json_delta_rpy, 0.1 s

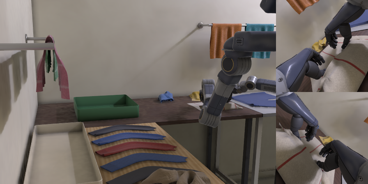R 617 -53 26, 34 15 -93, 84 39 37, 21, tips 15 29 125, 21 64 125, 4 64 125, -13 65 122, -27 67 110. L 614 53 25, 33 -15 -93, -84 39 -37, 20, tips 15 -29 125, 21 -64 125, 4 -64 125, -13 -65 122, -27 -67 109. Base. Camera -1116 980 468, 95 -25 -19, -26 -97 0

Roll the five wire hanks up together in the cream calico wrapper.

{"right": {"position": {"x": 2.3, "y": -0.7, "z": 1.3}, "rotation": {"roll": -0.2, "pitch": 0.4, "yaw": -0.3}, "grip": 0.33, "thumb": {"thumb_x": -0.1, "thumb_y": -2.6, "thumb_z": -0.2}, "index": {"index_x": 0.0, "index_y": 2.5, "index_z": 0.0}, "middle": {"middle_x": 0.0, "middle_y": 2.5, "middle_z": 0.0}, "ring": {"ring_x": 0.0, "ring_y": 2.5, "ring_z": 0.0}, "little": {"little_x": 0.0, "little_y": 2.4, "little_z": 0.0}}, "left": {"position": {"x": 2.7, "y": 0.9, "z": 0.8}, "rotation": {"roll": 0.1, "pitch": 0.3, "yaw": 0.2}, "grip": 0.32, "thumb": {"thumb_x": 0.4, "thumb_y": 3.4, "thumb_z": -0.1}, "index": {"index_x": 0.0, "index_y": -2.5, "index_z": 0.0}, "middle": {"middle_x": 0.0, "middle_y": -2.5, "middle_z": 0.0}, "ring": {"ring_x": 0.0, "ring_y": -2.5, "ring_z": 0.0}, "little": {"little_x": 0.0, "little_y": -2.5, "little_z": 0.0}}}
